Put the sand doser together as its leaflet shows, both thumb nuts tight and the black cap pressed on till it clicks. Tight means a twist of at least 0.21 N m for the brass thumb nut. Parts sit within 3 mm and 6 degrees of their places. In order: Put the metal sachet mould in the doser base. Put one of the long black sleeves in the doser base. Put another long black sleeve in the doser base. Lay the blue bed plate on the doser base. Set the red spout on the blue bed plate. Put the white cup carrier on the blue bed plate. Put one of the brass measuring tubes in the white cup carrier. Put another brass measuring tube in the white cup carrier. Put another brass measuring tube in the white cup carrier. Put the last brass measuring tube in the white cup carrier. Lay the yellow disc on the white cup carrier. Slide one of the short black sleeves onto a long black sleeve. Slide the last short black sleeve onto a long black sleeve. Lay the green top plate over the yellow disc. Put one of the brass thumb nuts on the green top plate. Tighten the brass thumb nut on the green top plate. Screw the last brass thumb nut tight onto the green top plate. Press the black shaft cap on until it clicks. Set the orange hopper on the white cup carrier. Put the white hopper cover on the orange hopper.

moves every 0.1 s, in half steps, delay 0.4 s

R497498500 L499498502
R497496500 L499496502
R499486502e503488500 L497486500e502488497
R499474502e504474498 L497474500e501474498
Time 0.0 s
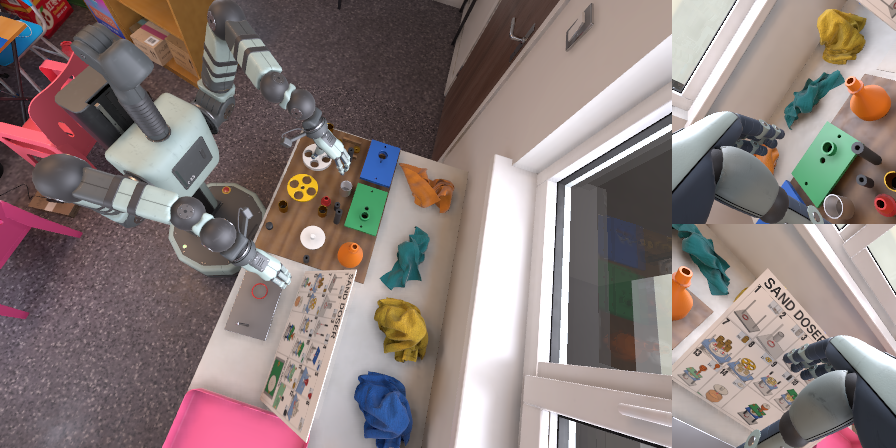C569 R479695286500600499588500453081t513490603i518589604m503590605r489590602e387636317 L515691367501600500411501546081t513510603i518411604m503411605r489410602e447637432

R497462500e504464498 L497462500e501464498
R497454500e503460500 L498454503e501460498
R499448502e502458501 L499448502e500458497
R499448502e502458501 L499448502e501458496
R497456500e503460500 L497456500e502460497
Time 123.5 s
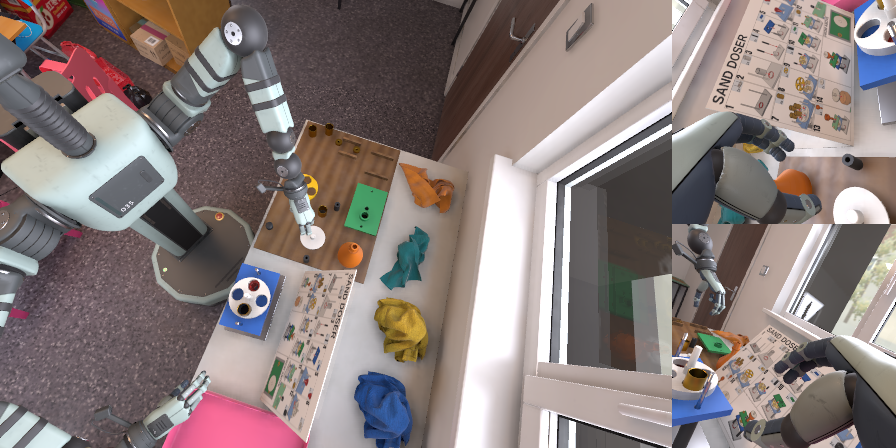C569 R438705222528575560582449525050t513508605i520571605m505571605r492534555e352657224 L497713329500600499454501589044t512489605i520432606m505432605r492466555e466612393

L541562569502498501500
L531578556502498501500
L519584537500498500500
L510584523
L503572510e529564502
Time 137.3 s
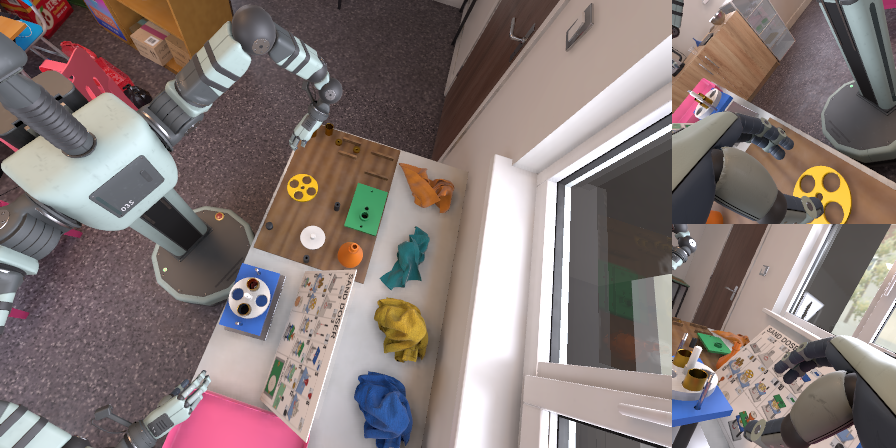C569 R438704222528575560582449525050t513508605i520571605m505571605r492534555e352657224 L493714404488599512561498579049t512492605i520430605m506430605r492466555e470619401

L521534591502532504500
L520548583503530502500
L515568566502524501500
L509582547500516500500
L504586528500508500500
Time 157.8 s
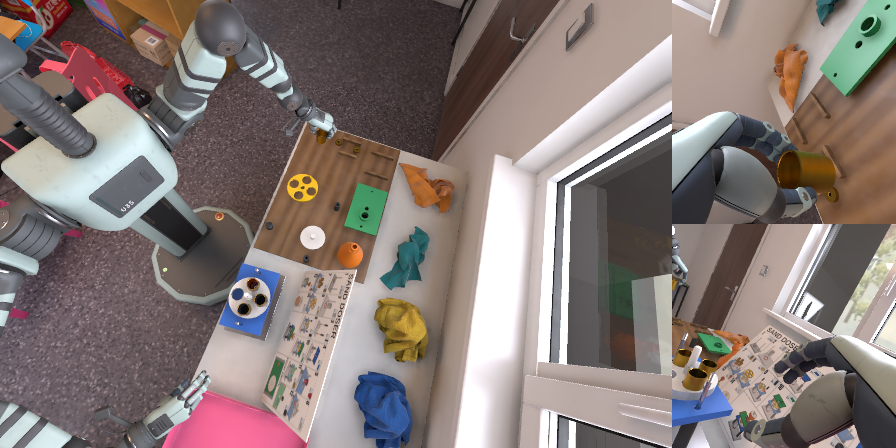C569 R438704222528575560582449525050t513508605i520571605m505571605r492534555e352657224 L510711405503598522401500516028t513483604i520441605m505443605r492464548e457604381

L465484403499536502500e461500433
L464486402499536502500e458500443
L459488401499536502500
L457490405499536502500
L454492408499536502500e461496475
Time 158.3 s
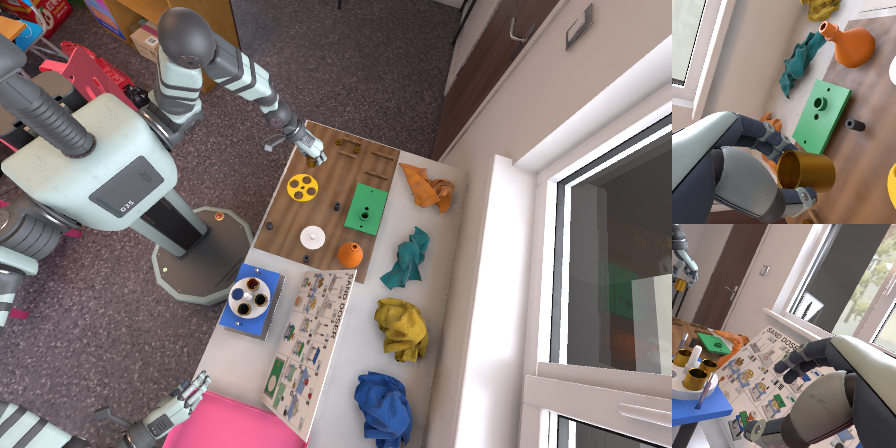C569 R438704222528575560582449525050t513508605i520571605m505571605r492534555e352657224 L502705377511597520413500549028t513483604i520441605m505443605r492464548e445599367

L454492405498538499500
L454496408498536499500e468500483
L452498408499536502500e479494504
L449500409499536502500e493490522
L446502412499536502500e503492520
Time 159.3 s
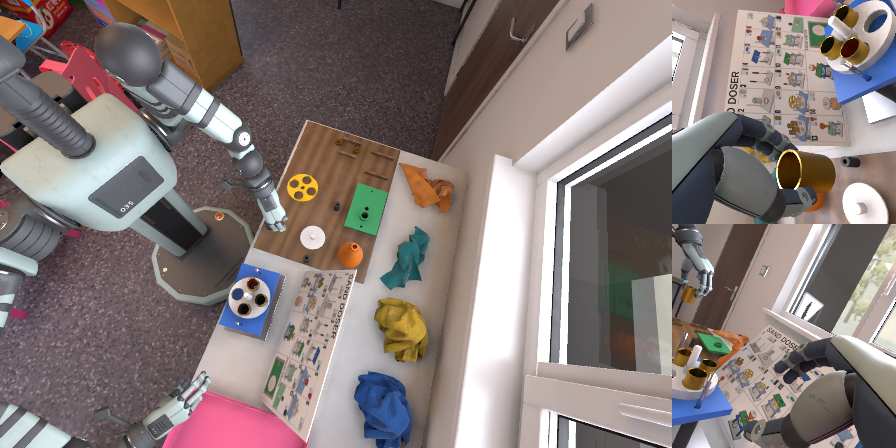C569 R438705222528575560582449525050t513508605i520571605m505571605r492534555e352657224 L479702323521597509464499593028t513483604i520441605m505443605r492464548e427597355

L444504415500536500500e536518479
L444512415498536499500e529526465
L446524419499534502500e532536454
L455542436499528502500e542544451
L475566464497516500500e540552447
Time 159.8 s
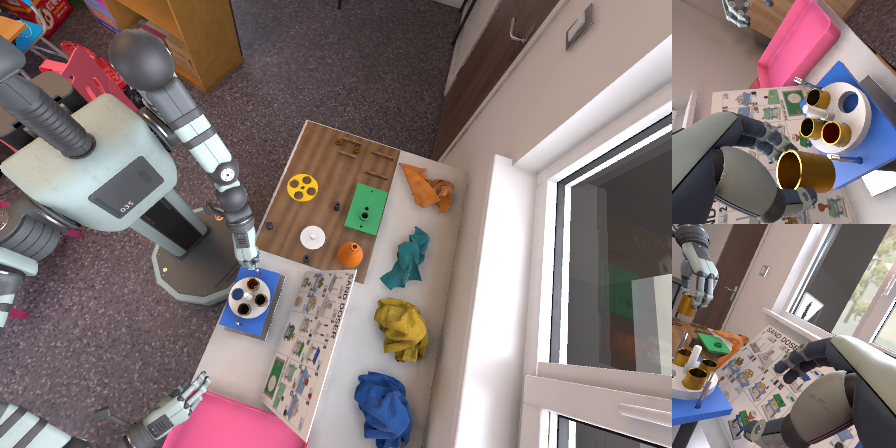C569 R438705222528575560582449525050t513508605i520571605m505571605r492534555e352657224 L464703297522598502498499600028t513483604i520441605m505443605r492464548e432599354

L488572486e530550450
L496556499500502500500e528540466
L499532504t502485497r500499499e525526484
L499512504
hold
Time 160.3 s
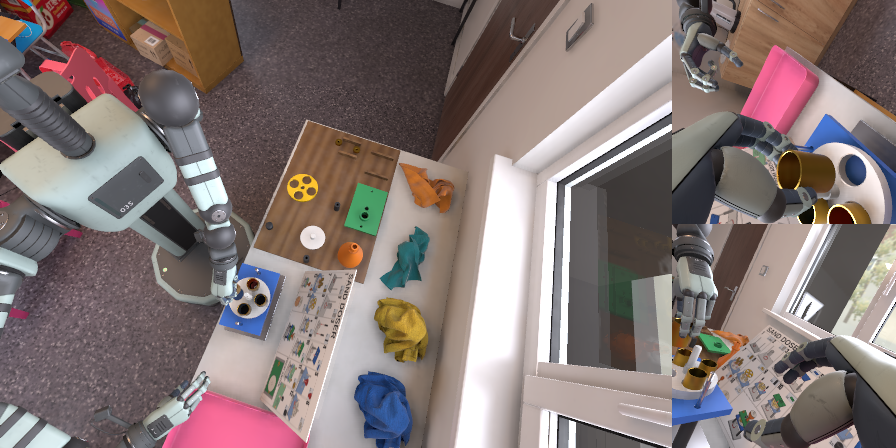C569 R438705221528575560582449525050t513508605i520571605m505571605r492534555e352657224 L452713277522598496526499597028t513483604i520441605m505443605r492464548e442609342

hold
hold
hold
hold
L501498506
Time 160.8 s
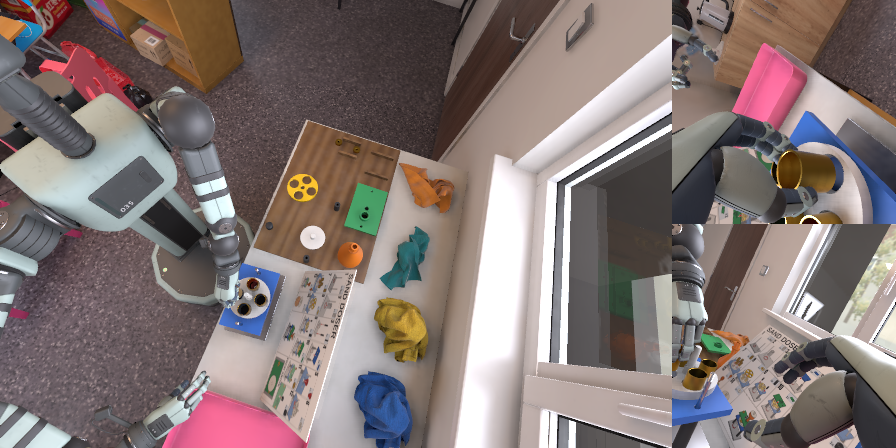C569 R438705222528575560582449525050t513508605i520571605m505571605r492534555e352657224 L452722277522598496526499596028t513483604i520441605m505443605r492463547e446614338

hold
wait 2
L500504500496500502500
L501510498
L500508500
L500502503499500502500
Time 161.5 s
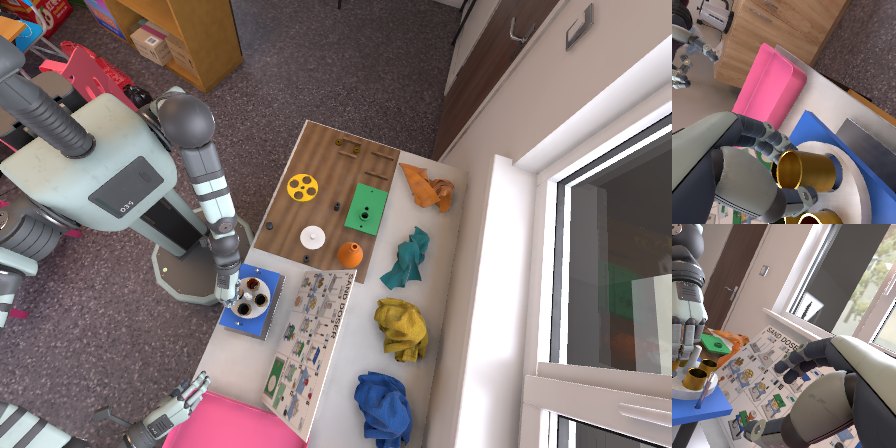C569 R438705222528575560582449525050t513508605i520571605m505571605r492534555e352657224 L452722277522598496526499596028t513483604i520441605m505443605r492463547e446614338

hold
hold
L499502502
L499508502
L499508502
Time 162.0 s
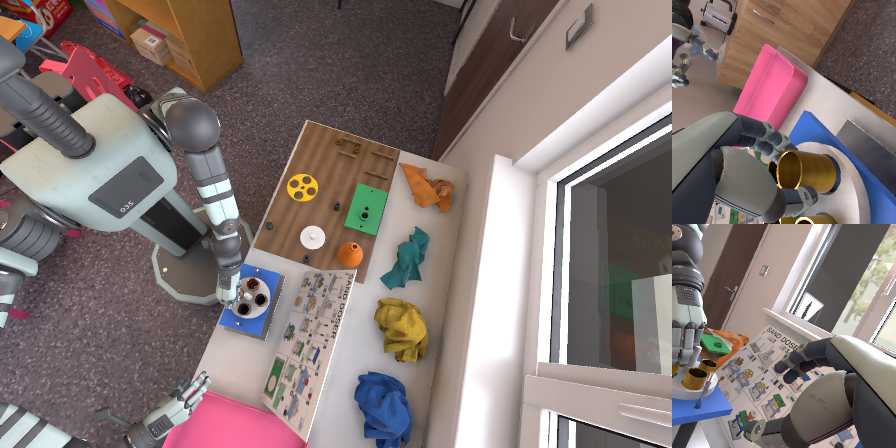C569 R438705222528575560582449525050t513508605i520571605m505571605r492534555e352657224 L452724276520598494526501596028t513483604i520441605m505443605r492463547e448616337

L500508503
L499512504
L498518503
L499514504
L500508507
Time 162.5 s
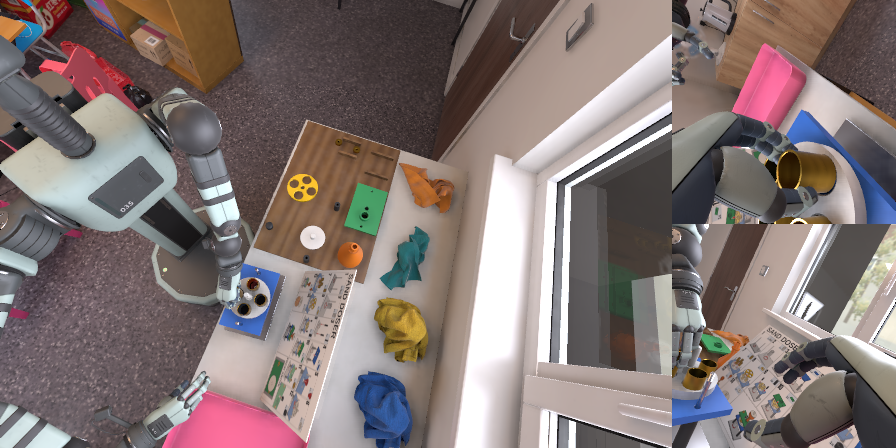C569 R438705222528575560582449525050t513508605i520571605m505571605r492534555e352657224 L452725276520598494526501596028t513483604i520441605m505443605r492463547e449617336

hold
hold
hold
Lt500492499i500504500m500503499
Lt501500500i500501500m500501500
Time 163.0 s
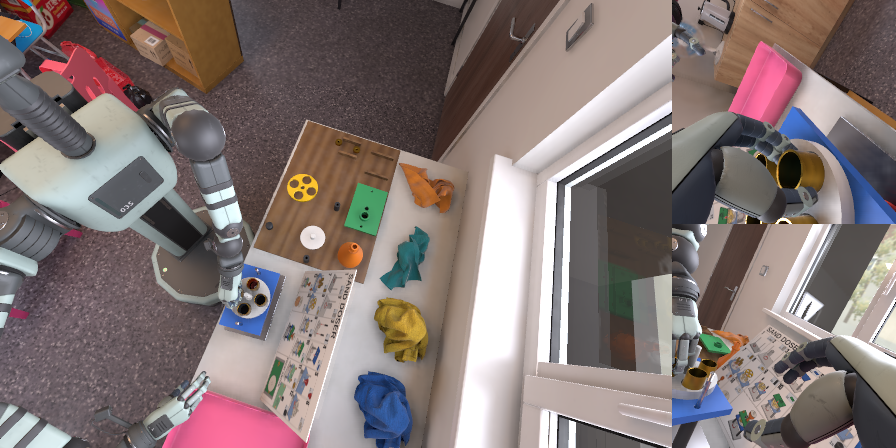C569 R438705221528575560582449525050t513508605i520571605m505571605r492534555e352657224 L452729277520598494526501596028t513483604i520441605m505443605r492463547e450620335

Lt500501500i500499500m500499500
hold
Lt500501500i500499500m500499500
Li500499500m500499500
Lt500505500i500495500m500495500
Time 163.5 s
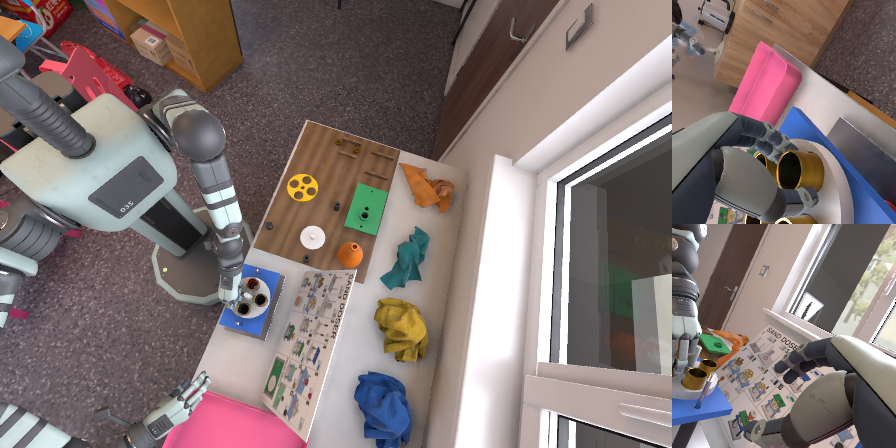C569 R438705222528575560582449525050t513508605i520571605m505571605r492534555e352657224 L452729277520598494526501596030t513484605i520440606m505442606r492463547e450620335

Lt500506500i500493500m500489499r500501504
Lt500504500i500495500m500491500r500503505
Lt500501500m500496500r500501505
Lr500501504
Lr500501504
L500492503
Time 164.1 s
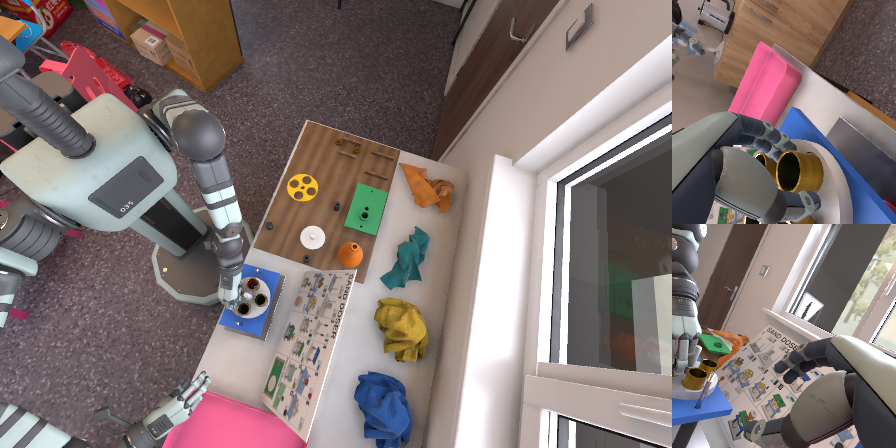C569 R438705222528575560582449525050t513508605i520571605m505571605r492534555e352657224 L452729277520598494526501596040t513488605i520435606m505436606r492464547e450620335

L500478503
L500464503
L500454503
L500456503
L500466503
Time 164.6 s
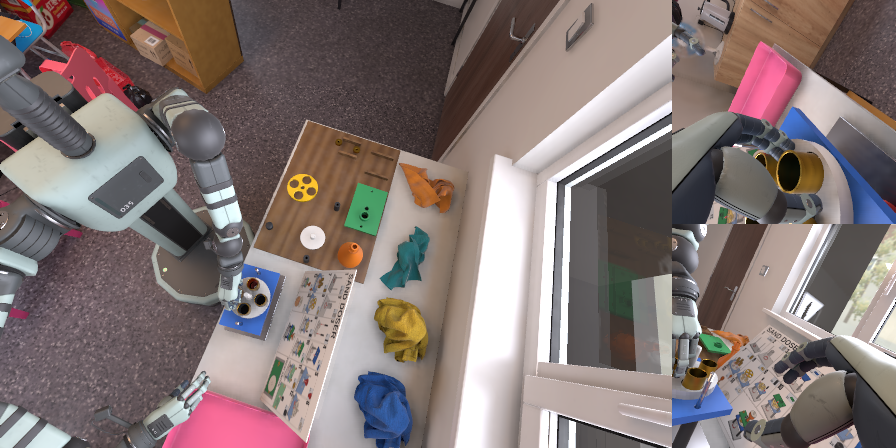C569 R438705222528575560582449525050t513508605i520571605m505571605r492534555e352657224 L452728277520598494526501596044t513490605i520433606m505432605r492466555e450619335

L499480502
L499490502
L500496503
hold
hold
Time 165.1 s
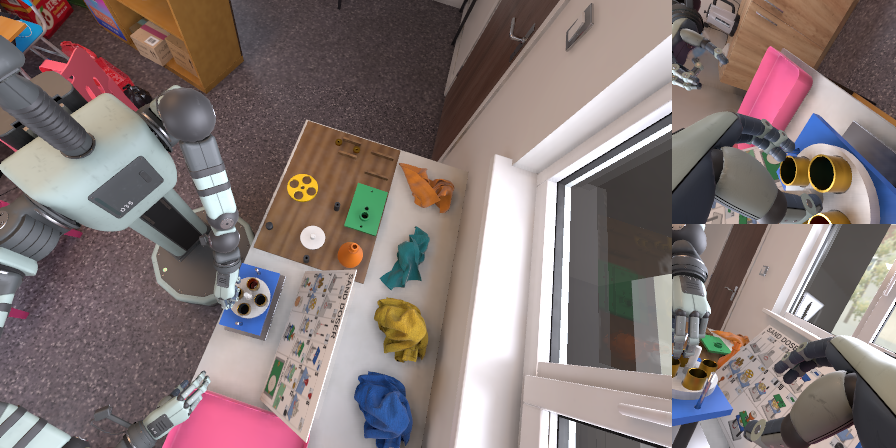C569 R438704222528575560582449525050t513508605i520571605m505571605r492534555e352657224 L452718277520598494526501596044t513490605i520433606m505432605r492466555e447612340

Li500498500m500501500
Lt499505501i498493501m499509496
Lt500512500i496486500m499525482
Lt500518499i495485499m500529466
Lt501516498i495486497m500520464
Lt500510498i496491498m501508478
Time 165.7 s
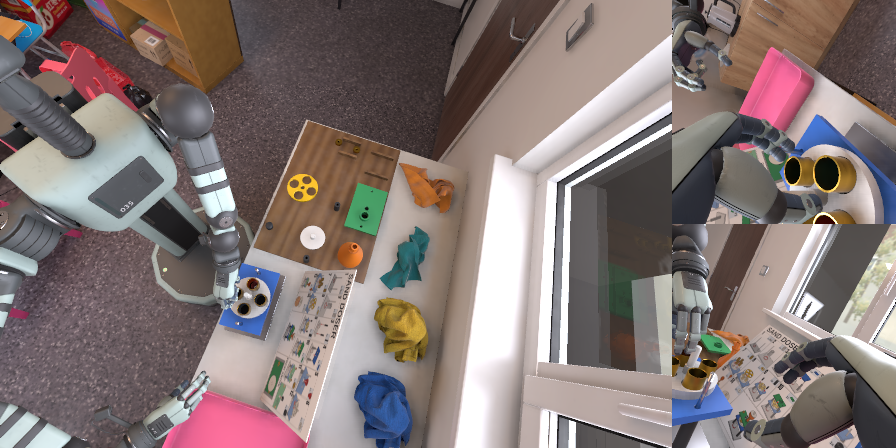C569 R438705222528575560582449525050t513508605i520571605m505571605r492534555e352657224 L452717277520598494526501596045t513490605i520432606m505433605r492466555e446612341

hold
Lm500500496
Lt500501500
L503492510t500492501i500503501
L510480523500496500500t500489498i500507502
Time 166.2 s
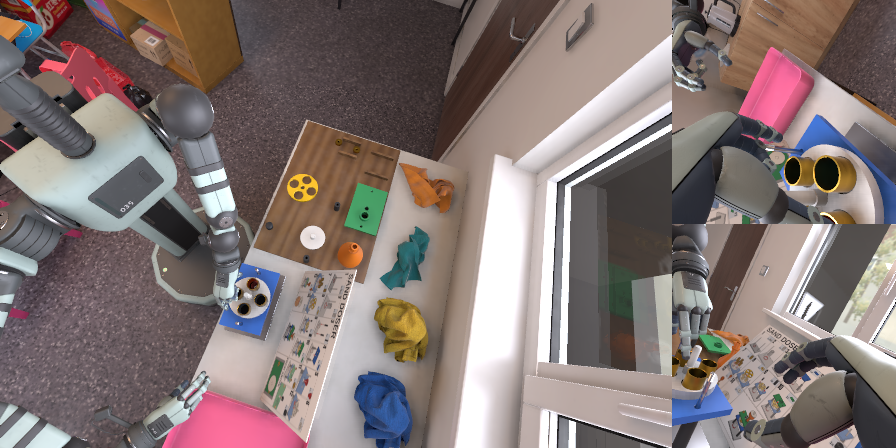C569 R438705222528575560582449525050t513508605i520571605m505571605r492534555e352657224 L452717277520598494526501596059t513509604i513411604m505464566r492466555e446612341

L522476547499492502500t500486492i500510499
L535482574500488503500t500488488i500511494
L544488591501486506500t500490489i500510489
L548490596501484506500t501491493i500509488
L548492599499482504500t501490497i500509492
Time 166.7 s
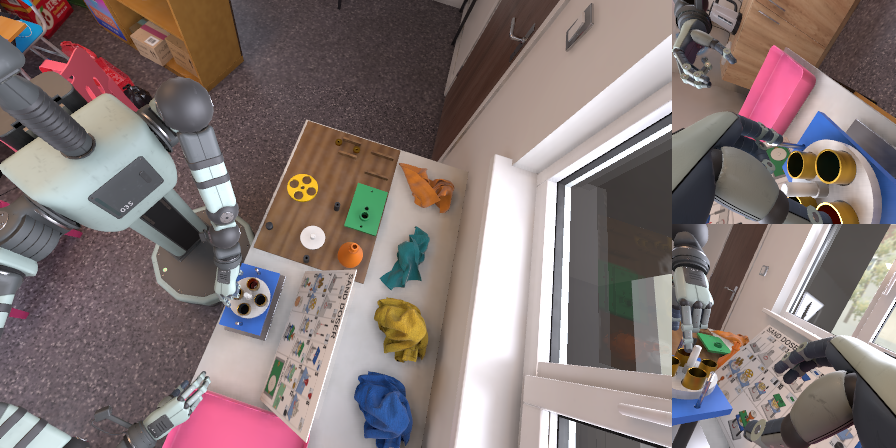C569 R438705221528575560582449525050t513508605i520571605m505571605r492534555e352657224 L453715280520598494524501597049t513501603i513416605m505463563r492466555e446610343

L546494598499482504500i501509497
L546498598501484506500i501509499
L548504599501484506500i501505500
L546512598502484504500i500504500
L545520597502484504500i500502500
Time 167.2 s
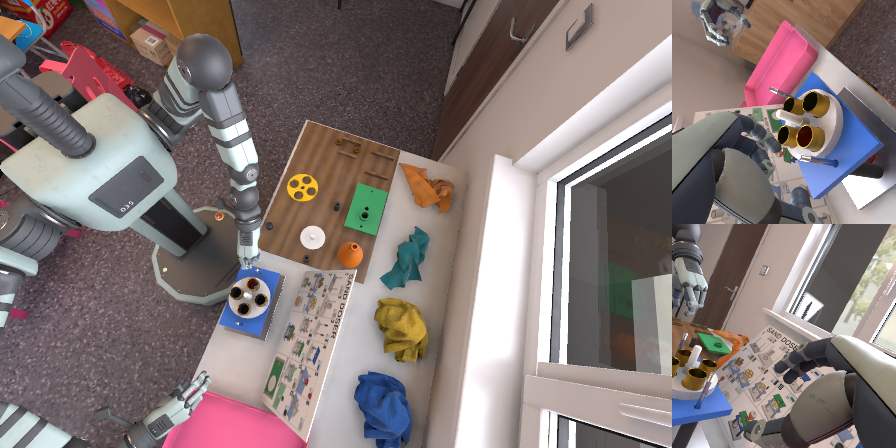C569 R438705222528575560582449525050t513508605i520571605m505571605r492534555e352657224 L465712305516599496510503599024t514485591i513433592m505463563r492466555e453605362

L545528597501484506500t500499500
L543534593501484506500t500500499i500502499m500500499
L543542593502484504500t500497499i501505498m500500498r500500499
L541548589502486504500t500499500i500499500m501500500r500500501
L539554585502486504500i500498501m500500501
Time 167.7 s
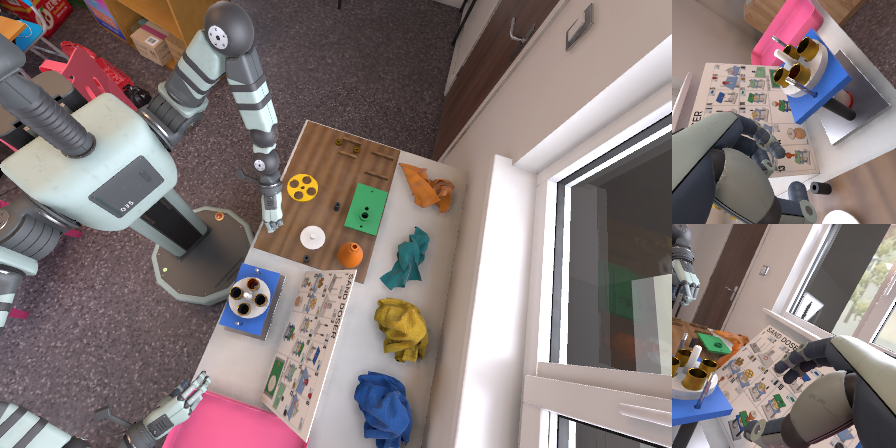C569 R438704222528575560582449525050t513508605i520571605m505571605r492534555e352657224 L477715331511599498494503600017t514482591i514441592m505463563r492466555e461606386

L537558583500486503500m500500501r500500501
L536560582499486504500
L537560581501486506500
L537560581502486504500
L535560579500488503500
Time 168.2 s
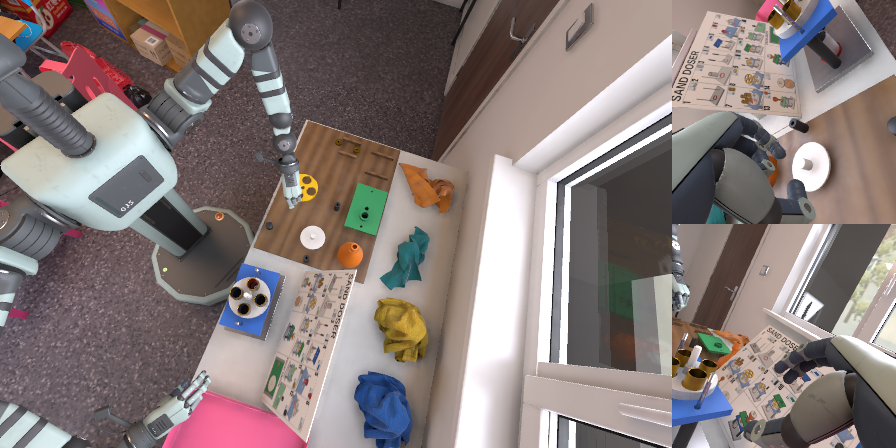C569 R438704222528575560582449525050t513508605i520571605m505571605r492534555e352657224 L488728355507600500480502598015t514480590i514441592m505464562r492467556e468617403

L533558575500488503500e507560543
L528556569500488503500
L521552551500490503500
L511544526
L504530508
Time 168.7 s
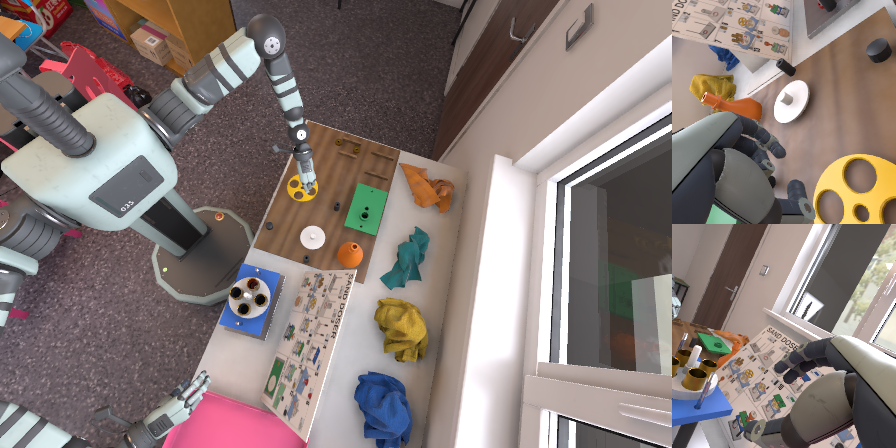C569 R438704222528575560582449525050t513508605i520571605m505571605r492534555e352657224 L498746377502600500468501595015t514480591i514441592m505464562r492466556e473632415

L499512502
hold
hold
hold
hold
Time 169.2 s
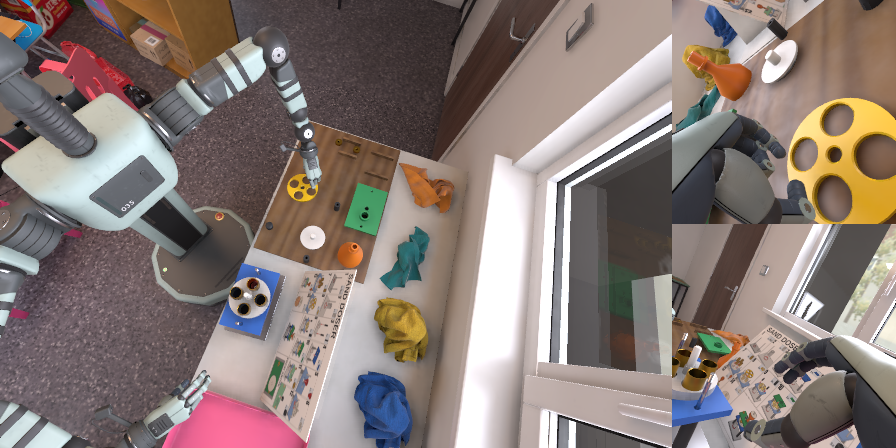C569 R438704222528575560582449525050t513508605i520571605m505571605r492534555e352657224 L502758386500600500463500593015t514480591i514441592m505464562r492466556e474645423

hold
L497498498
hold
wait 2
L497514500
L497530498497500500500
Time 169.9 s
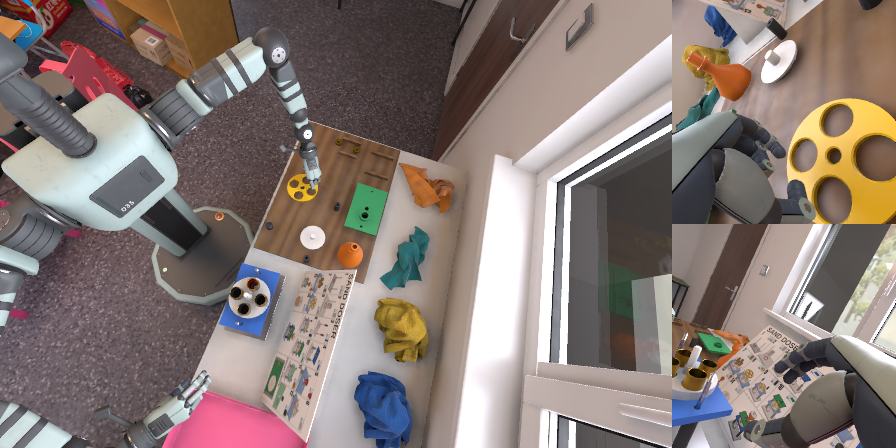C569 R438704222528575560582449525050t513508605i520571605m505571605r492534555e352657224 L502757385500600500463500593015t514480591i514441592m505464562r492466556e474645423

L496536499
L497532500500502500500
L497526500500502500500
L497522500
L497512500e493518512
hold
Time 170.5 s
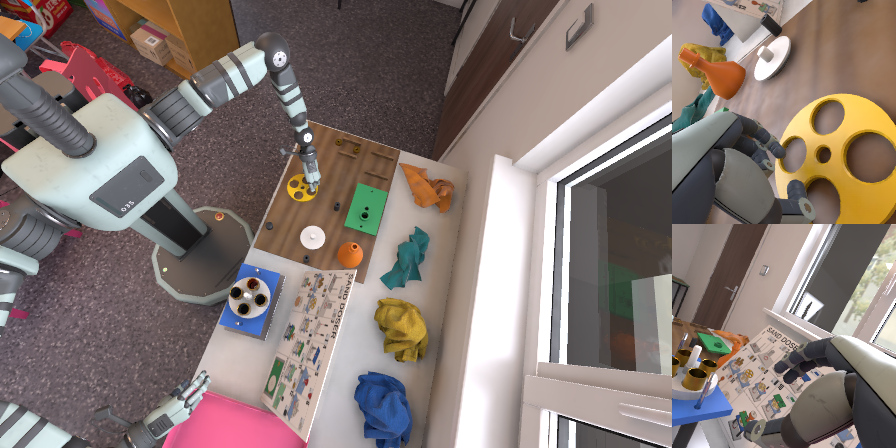C569 R438704222528575560582449525050t513508605i520571605m505571605r492534555e352657224 L502763385500600499463501593015t514480591i514441592m505464562r492466556e474651425

hold
hold
L500502503500498500500
L499504504500496500500i499500500
hold
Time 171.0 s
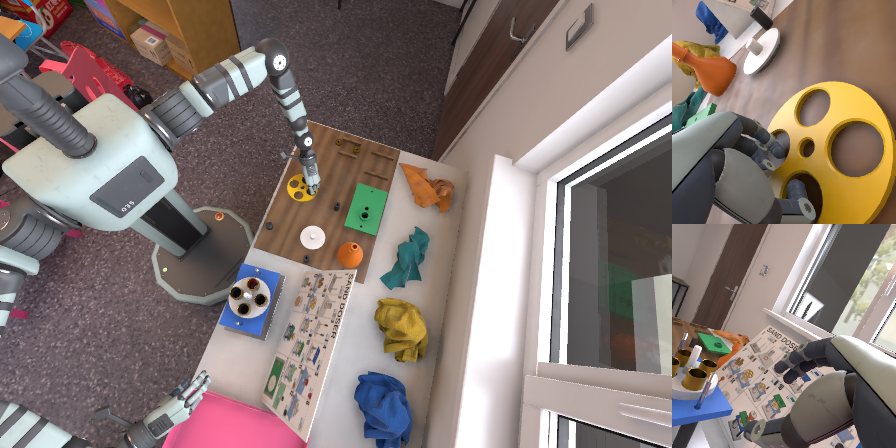C569 R438704222528575560582449525050t513508605i520571605m505571605r492534555e352658224 L502768385500600499464501593015t514480591i514441591m505464562r492466556e473657427

hold
Li499499501
L499502504
Lt501499500i500501501
Lt501495500i500504501
hold
Li500504501
Li500504501
Li501504501
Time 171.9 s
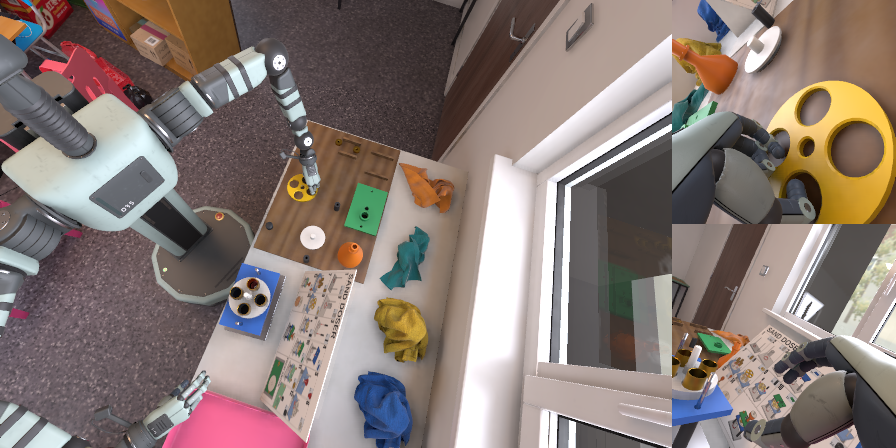C569 R438704222528575560582449525050t513508605i520571605m505571605r492534555e352658224 L502768385500600499463501593014t514480590i514442591m505464562r492466556e473657428

Lt500498500i501504500
Lt500498500i501504500
Lt500497500i500500501
Lt500500499i500501500r500500499
Lt500498499i500503499m500500498r500500498
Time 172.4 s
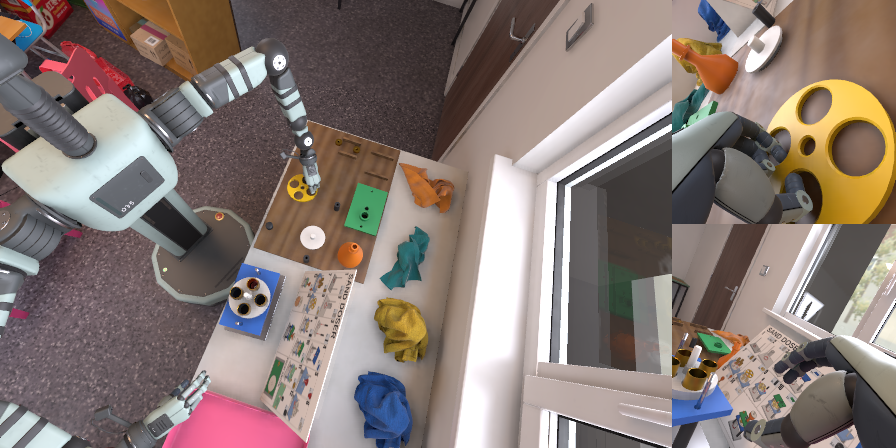C569 R438704222528575560582449525050t513508605i520571605m505571605r492534555e352658224 L502768385500600499463501593006t515475590i515448591m505464562r492466556e473657428

Lt500496498i500506498m500500497r500500497
L498498503
L496480502t501494498i501506498m500500497r500500498
L497456498m500500497r500500498
L492438477500500500500r500500498
L484430455499498502500m500500497r500500498
L479428439
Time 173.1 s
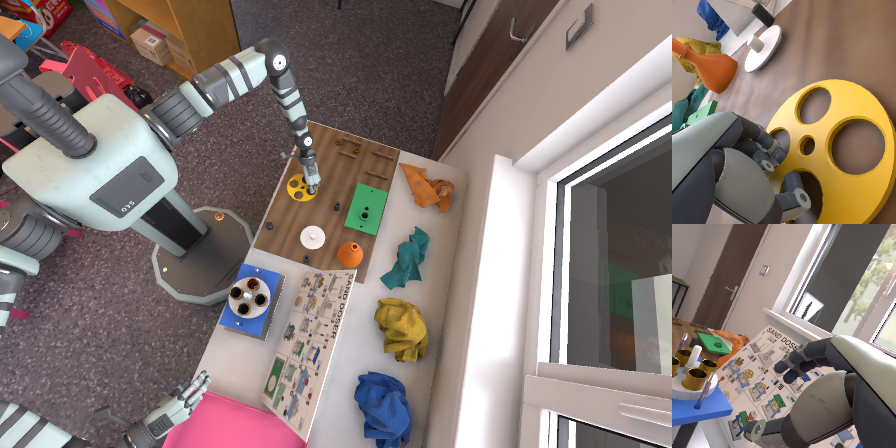C569 R438704222528575560582449525050t513508605i520571605m505571605r492534555e352658224 L502768385500600499462501593004t515473590i515450591m505464560r492466553e473657428

L475432431499498502500m500500498r500500498
L474432425499496502500m500500498r500500498
L474432425500496503500e491444466
L474432425499498504500
L474432425498498503500m500499499r500499499
